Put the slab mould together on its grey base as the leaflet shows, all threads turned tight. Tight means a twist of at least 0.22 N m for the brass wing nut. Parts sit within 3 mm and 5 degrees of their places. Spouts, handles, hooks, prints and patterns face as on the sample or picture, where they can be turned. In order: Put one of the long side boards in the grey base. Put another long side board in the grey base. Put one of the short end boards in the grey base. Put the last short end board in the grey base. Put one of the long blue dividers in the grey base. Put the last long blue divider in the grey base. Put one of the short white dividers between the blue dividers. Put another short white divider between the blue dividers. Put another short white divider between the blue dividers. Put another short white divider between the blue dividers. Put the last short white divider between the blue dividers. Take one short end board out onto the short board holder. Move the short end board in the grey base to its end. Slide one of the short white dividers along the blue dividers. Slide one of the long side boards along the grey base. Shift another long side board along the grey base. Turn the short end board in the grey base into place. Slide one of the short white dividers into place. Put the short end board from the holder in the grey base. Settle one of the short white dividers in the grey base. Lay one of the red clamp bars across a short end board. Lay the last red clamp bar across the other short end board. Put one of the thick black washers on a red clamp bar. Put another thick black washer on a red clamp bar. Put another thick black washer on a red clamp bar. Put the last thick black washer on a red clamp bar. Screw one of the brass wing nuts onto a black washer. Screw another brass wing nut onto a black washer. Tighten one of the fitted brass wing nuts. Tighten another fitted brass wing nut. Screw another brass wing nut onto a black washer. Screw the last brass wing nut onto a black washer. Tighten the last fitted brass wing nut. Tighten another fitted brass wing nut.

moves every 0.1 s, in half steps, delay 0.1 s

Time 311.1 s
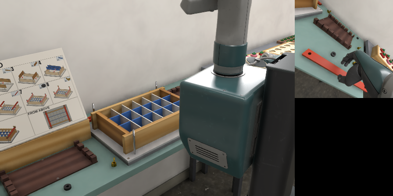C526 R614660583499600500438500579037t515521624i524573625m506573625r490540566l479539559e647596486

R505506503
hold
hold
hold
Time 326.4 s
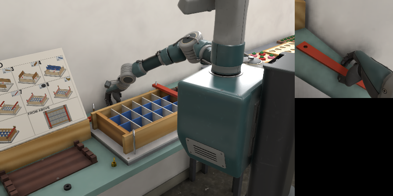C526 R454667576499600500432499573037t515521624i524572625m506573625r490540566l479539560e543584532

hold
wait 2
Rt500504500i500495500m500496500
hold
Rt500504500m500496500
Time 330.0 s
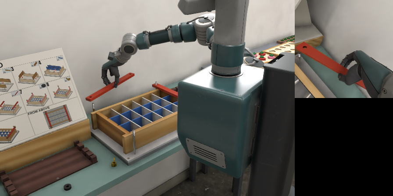C526 R456632563499600500414499552024t515525624i523564625m506564625r490543556l478542551e556567534

R504494392498438501500e525510505
R505500389498438501500e520512504
R505498389498438501500e508516504
R507500389498438501500
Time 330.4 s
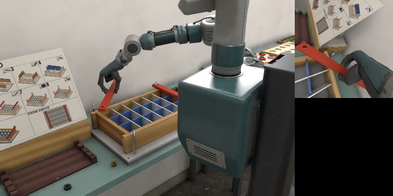C526 R457631540499600500400499508024t515525624i523564625m506564625r490543556l478542551e562568535

R510500392500438500500
R512498393500438500500
R512500400498442501500
R510504413497450499500e481514500
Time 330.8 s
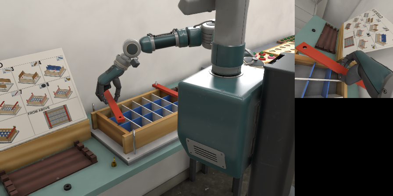C526 R459630517499600501407499463024t515525624i523564625m506564625r490543556l478542551e562572535

R509506434497460499500
R506508452498472501500
R506510471500484500500
R504508486
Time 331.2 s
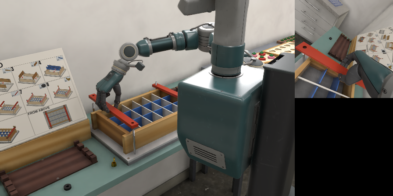C526 R460632504499600499420499440024t515525624i523564625m506564625r490543556l478542551e559575535

Rm500498500
hold
R499500498
hold
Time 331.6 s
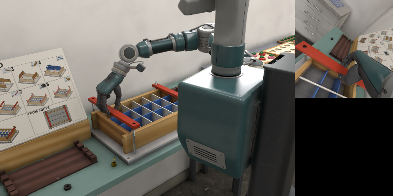C526 R461633504499600500421499439024t515525624i524564625m506565625r490543556l478542551e558576535

hold
hold
hold
R499500496
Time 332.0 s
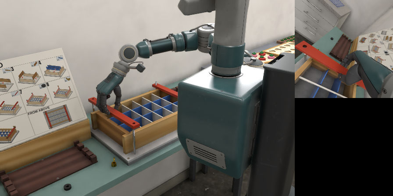C526 R461633504499600500421499439024t515525624i524564625m506565625r490543556l478542551e558576535

R499504496
R497506499502500499500
R497508499
R497508497502500499500
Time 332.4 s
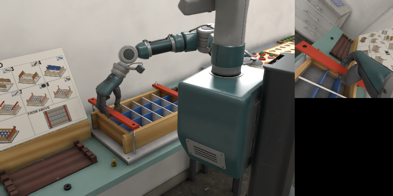C526 R460634504499600500421500439024t515525624i524564625m506565625r490543556l478542551e558576535

R499508496
R499508496
R499508496
R499508498
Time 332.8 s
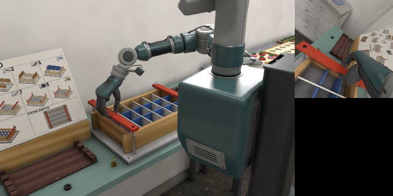C526 R460636504500600501421500439024t515525624i524564625m506565625r490543556l478542551e557577535

R499508498
R501506497
R503506497m500497499
R503506497
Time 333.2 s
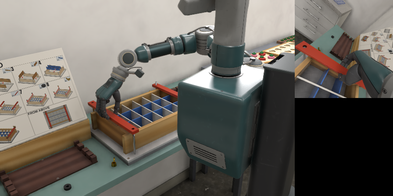C526 R460638504500600501421500439024t515525624i524564625m506565625r490543556l478542551e556578535

R501506496
R499504496
hold
hold
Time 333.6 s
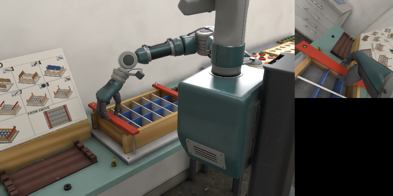C526 R460640504500600501421500439024t515525624i524564625m507565625r490543556l478542551e557579535

hold
R501502497
R501508497
R501512497502502499500
R499514498
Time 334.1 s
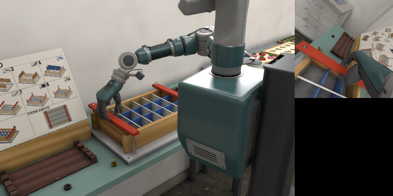C526 R460641504500600501421500439024t515525624i524564625m507565625r490543556l478542551e557579535

R499510496
R501508497e500498500
R501504497
hold
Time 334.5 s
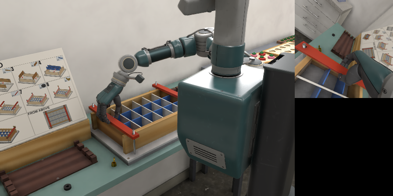C526 R460643504500600501420501439024t515525624i524564625m507565625r490543556l478542551e556579535

hold
R499502498
Rt502509498m499497498
hold
Rt502507499i500497499m500498499
Rt500502500i500499500m500499500
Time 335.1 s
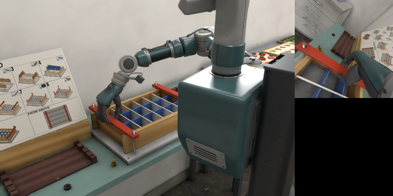C526 R460643504500600501421501439026t515524624i524564625m506565625r490543556l478542551e556579535

Rt500499500i500501500m501500501
R501500497t500499500i500501500m500501501
Rt500498500i500502500m500502500
Rt500498500i500503500m500503500
Rt500496500i500504500m500504500
Rt500498500i500505500m500505500r500498504l500499503
Ri500504500m500504500r500499504
